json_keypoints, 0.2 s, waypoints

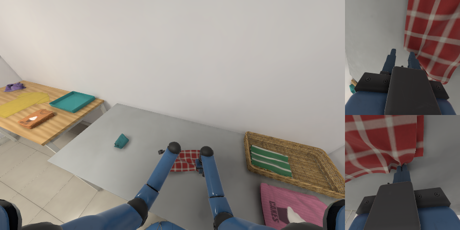R 453 -199 815, -7 1 -100, 3 -100 -1, 2. L 574 -9 883, 47 0 -88, -88 0 -47, 34. Base. Head 0 42. Camera 113 0 1656, 74 0 -67, 0 -100 0
{"right": {"points": [461.4, -199.9, 934.3, 452.6, -188.4, 814.7, 453.1, -210.3, 814.5]}, "left": {"points": [518.0, -9.5, 988.9, 550.5, -9.3, 870.3, 598.3, -9.0, 895.7]}, "base": [0.0, 0.0, 0.000], "head": [0.000, 0.734]}

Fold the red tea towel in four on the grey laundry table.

{"right": {"points": [461.2, -199.9, 933.9, 451.8, -187.7, 814.4, 452.4, -211.0, 814.2]}, "left": {"points": [518.7, -9.7, 988.5, 551.1, -9.5, 869.9, 598.9, -9.2, 895.3]}, "base": [0.1, 0.0, 0.000], "head": [0.000, 0.736]}
